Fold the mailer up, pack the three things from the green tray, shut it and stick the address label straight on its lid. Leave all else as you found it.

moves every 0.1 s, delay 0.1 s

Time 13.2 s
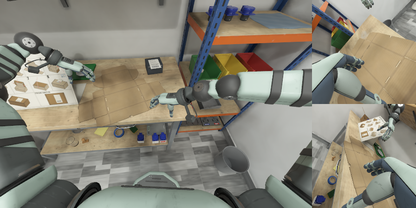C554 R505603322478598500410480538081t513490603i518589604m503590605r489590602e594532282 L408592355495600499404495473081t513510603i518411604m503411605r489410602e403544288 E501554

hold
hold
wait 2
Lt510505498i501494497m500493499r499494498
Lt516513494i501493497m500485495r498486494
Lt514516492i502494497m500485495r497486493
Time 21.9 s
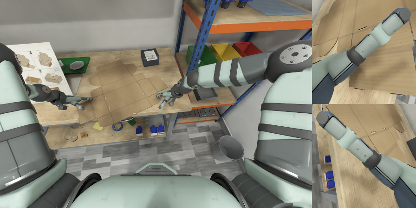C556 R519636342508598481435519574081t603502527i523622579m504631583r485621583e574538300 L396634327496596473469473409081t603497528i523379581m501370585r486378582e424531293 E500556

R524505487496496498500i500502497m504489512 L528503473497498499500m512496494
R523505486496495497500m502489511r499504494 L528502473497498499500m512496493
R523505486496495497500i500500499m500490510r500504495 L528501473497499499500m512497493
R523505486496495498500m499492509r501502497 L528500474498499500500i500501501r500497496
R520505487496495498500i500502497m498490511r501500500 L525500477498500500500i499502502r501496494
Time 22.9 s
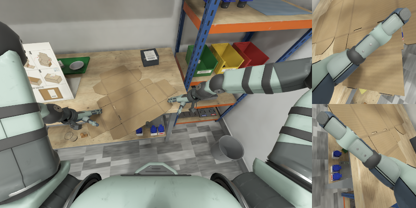C557 R536636334510598482427519566081t603502527i523623578m504631582r485623581e588536292 L416635306500596471478472407081t603498527i521379582m511364576r485375578e437522289 E500556

Ri500499501 L501501497i505501500m488511513r500501500
R503502496 L500497497i505496495m488511513r501503503
R503496495i500501498m499489512 L499490497i504496495m489512513r501504504
R503488494i500504494 L499483501498502501500i500496494m494512512
R502479494i500503496m498490510e502490490 L500477508500506500500i497498498m502508508r500501502e513491491
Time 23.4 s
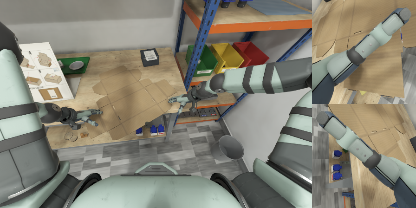C557 R536635334510598481427520566081t603502527i523621581m504629586r485623581e588535291 L417633306500596471477472407081t603498527i526379581m496372586r485377580e438521287 E500556

R498480490500497502500m498496504e508494489 L501480518502513499500m508499499
R491490481502494508500i500501499m500505495 L502491528503521498500i498499499m508494494
R485502475503491512500i500499500m501508492 L502500535504526497500i499500500m505493493
R481510471504489514500m501507493 L501504537505528496500i499501501m502495495
R480513468504488515500i500498502 L501505537505528496500
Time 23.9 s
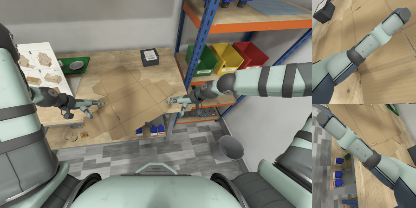C556 R533628326502599484421512560081t603502527i523622579m503625590r485623581e595534286 L417626319494597476449476417081t603498527i523377579m503374588r485378582e437521288 E500556

R479513467504488516500 L501504536505528497500i500502502
R479513467505488517500 L502503536505527497500i500501501
R480513467505488517500 L502503537505527496500
R480513468504488516500 L501504537506528496500
R479514468504488516500 L501505538506528497500
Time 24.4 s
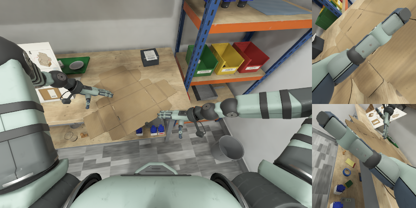C557 R522635311478597490411484542081t603502527i523620581m503629586r485623581e606550285 L418628338491599486415486449081t603498527i522379581m503371586r485378582e424535295 E500556

R480514471505490515500 L501506534505525497500
R482515475504492513500 L500506528504521498500e472554505
R482517480503493509500 L498508521504515499500
R483521487501496505500 L497512511503507499500
R484523494 L498516502
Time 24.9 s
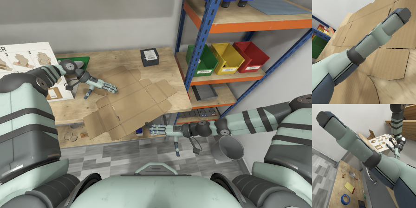C557 R510645294455589491412457521081t603502527i523620581m503629586r485623581e606568290 L418632357494600498400494495081t603498527i522379581m503371586r485378582e410561299 E500556

R486520500 L498515499501501500500
R489514504 L498512499
R490508510 L498508498
R490503513 L499505498
R490499515 Lm501505506
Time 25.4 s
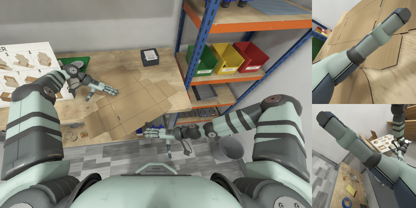C557 R502654296453588491413456520081t603502527i523620581m503629586r485623581e598577298 L417639358495600500400495497081t603498527i522379581m503369583r485378582e409569300 E500556

R492496514 Lm501508510
R494491510 Li500501501m501509510r501501501
R496485507 Li500501502m501512513
R496479506m500500499 Li500501501m501509510
R495474508m500501498e500483499 Lm501510510
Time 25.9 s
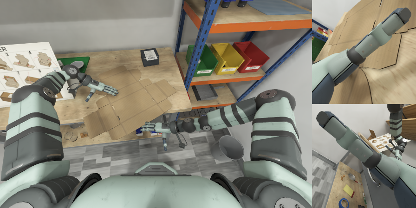C557 R498650302453588491413456520081t603501527i523620581m504628587r485623581e594574301 L417640359497600501400497497081t603498527i522380581m504369584r486379582e408570299 E500556

R492472512m500502497e500482499 Li500499498m500508508r499500500
R491470515m500503496 Li501496495m500507507
R490470517500499499500m500503496 Lm500508508
R489471518m499503497 Li501496494m501509509
R488474520500498498500m499500500 Li500497495m501511511
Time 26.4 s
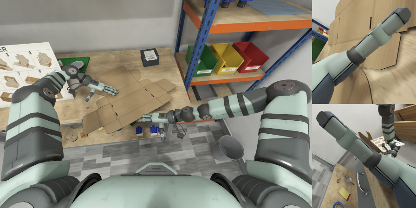C557 R493635310454588490412456520081t603501527i523620581m504630584r485623581e592563301 L417640359497600501400497497081t603498527i523378580m503369583r485379582e408570299 E500556

R488476523501498497500m498498503 Li500499499
R486478525502498496500m498497504r500502497 Lm502511511
R485481527503499495500m499498503r498504494 Li500500501
R485484528504499494500m501499501r497504494 Li500501502m503509510
R485486529505499494500m501501499r495504494 Li500502502m503508509
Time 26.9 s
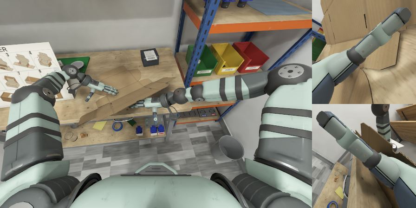C556 R486622323460591491409461515081t603501527i523620581m502628587r487622582e583551303 L417639359498600501400498497081t603498527i523377578m503370583r485379582e408570299 E500556

R485486529505499493500r494504494 Li500502502
R484486529505500492500r493504494 Li500498498m502509510
R484488529505501491500m500500499r493503494 Li500496494m502510511
R486490526504501492500m500501499r494503494 Lm501511511
R489493520503501494500m500502497r497503494 Lm501512512
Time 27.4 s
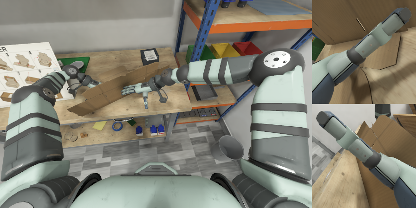C557 R478615339474596499404474511081t603501527i523620581m503629586r483625578e567544305 L417640359497600501400497497081t603498527i523378580m504369583r485379582e408570299 E500556

R494497513r499504494 Li500499499m500512512
R498499505501500499500r503504494 Lm500512512
R500499500500500499500r505504494 Li500500501
R501499499m500503496r505502497 Lm499512512
Rr503498502 Li500502502m499512512
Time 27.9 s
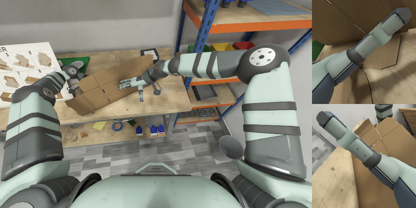C557 R474613345480598502403480510081t603501527i523620581m503628586r486627575e560542305 L417640359497600501400497497081t603498527i523377578m504370584r485379582e408570299 E500556

Rr499496506 Li500502502
R500500500m500502498r494492510
Rr490488512 Lm500511511
R502501498500500501500r490490510 Lm501511511
R506503491499501503500m500499501r490493505
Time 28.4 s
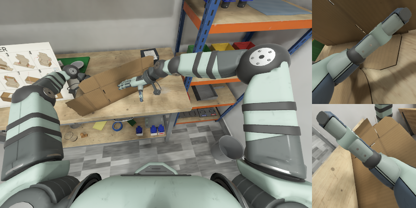C557 R474613345480598502403479510081t603501527i523620581m503631584r486619584e560542305 L417640359497600501400497498081t603498527i522379581m503370585r485379582e408570299 E500556

R512506481497501505500m500498502r494501498e522508500 Lm502511510
R518511469495500508500r500509491 Lm502510510
R523516461494500511500r508512488 Lm502511510
R523517457493501512500r510511487 Lm501512511
R522518457493501510500r511507490 L500502498
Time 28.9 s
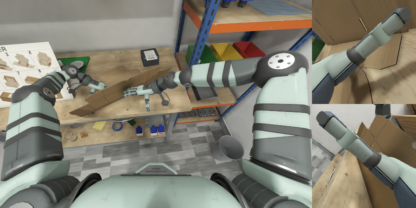C557 R481618332468595496406468512081t603501527i523620581m503629585r481621582e575546304 L417639358497600501400497497081t603498527i522380581m504370584r485379582e408570299 E500556

R520516462495501507500r509503494 L500497497499499503500m500509510
R518513468497501504500r500497504 L500492496m499507508
R516510473498500502500r495495507 L502487493499498503500m499505506
R516507475r493495507e517508492 L507484490499497502500m499501501
R516506476501499499500e517505491 L511485485500494502500m500496496
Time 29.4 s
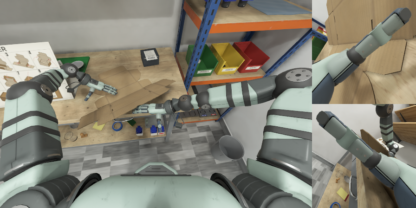C557 R492626313456589489411458517081t603501527i523620581m503629585r489624578e591554299 L417636357495600500400495495081t603498527i522380581m503377592r485379582e409564299 E500556

R516506476502498498500 L513487480500491502500m500495494
R516506477502497498500 L513487478499490502500
R516506477503497497500 L512489478499490503500
R515506477503497497500 L511490478499490503500
R514506478503497497500 L511491478499490502500
